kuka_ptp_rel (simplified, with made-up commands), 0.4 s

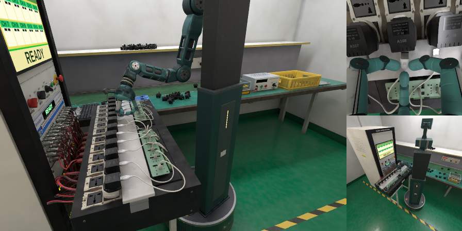R joints -74 7 101 29 -73 128, 150 416 158, 7 14 -99, 55 -83 -8, 16, tips 0 -17 136, 16 9 136, -13 7 135. Torso joints 791. Base. Camera -684 745 540, 72 -56 -41, -62 -79 -2

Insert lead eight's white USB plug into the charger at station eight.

PTP_REL {A1 -0.26, A2 0.73, A3 -0.81, A4 -0.45, A5 -0.23, A6 0.32}
GRIP(13.0)
